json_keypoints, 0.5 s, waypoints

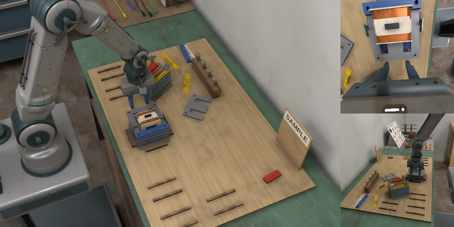R 413 90 81, 0 0 -100, -100 0 0, 46. Base. Camera 143 -849 1138, 25 61 -76, 92 -39 -1
{"arm": {"points": [413.0, 89.6, 201.2, 446.2, 89.8, 81.3, 380.4, 90.0, 81.1]}, "base": [0.0, 0.0, 0.000]}

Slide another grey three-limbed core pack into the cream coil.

{"arm": {"points": [412.2, 61.6, 195.7, 445.5, 61.9, 75.8, 379.8, 62.2, 75.5]}}
